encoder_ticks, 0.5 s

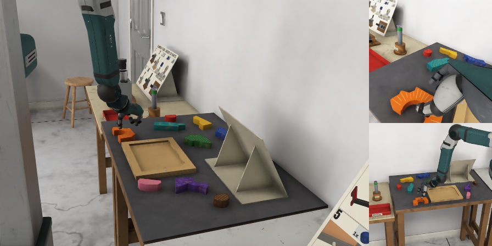R joints 37 80 92 -37 41, 545 -326 54, 43 17 -89, 36 -93 0, 34, tips 15 13 124, 16 81 125, 6 44 74. Torso joints 909. Base. Camera -729 -281 557, 91 -19 -36, -19 -98 4
2471,2954,3095,1630,2515,34,15,13,124,16,81,125,6,44,74,909,0,0,2048

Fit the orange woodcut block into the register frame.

2474,2986,3066,1628,2513,25,15,20,124,16,74,125,6,44,75,909,0,0,2048
